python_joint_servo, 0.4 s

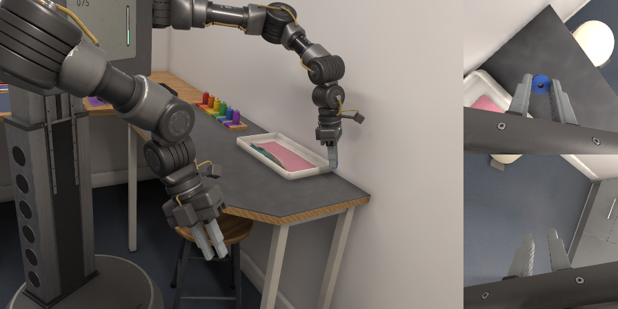R joints 93 24 -123 101 -46 -33 65, 608 -178 90, 52 6 -85, 85 10 53, 21. L joints 91 42 -120 71 -50 0 131, 648 438 81, 27 4 -96, 14 -99 0, 25. Torso joints 741. Base. Camera 918 -718 563, -44 81 -40, 85 51 10
right.servo_j([1.618, 0.425, -2.142, 1.766, -0.795, -0.572, 1.127])
right.gripper.move(0.021)
left.servo_j([1.592, 0.728, -2.097, 1.238, -0.879, -0.005, 2.282])
left.gripper.move(0.025)
torso.move(0.741)
base.move(0.000, 0.000, 0.000)

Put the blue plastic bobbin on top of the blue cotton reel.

right.servo_j([1.619, 0.424, -2.141, 1.768, -0.799, -0.574, 1.130])
left.servo_j([1.686, 0.984, -2.117, 1.606, -0.929, -0.140, 2.338])
left.gripper.move(0.015)
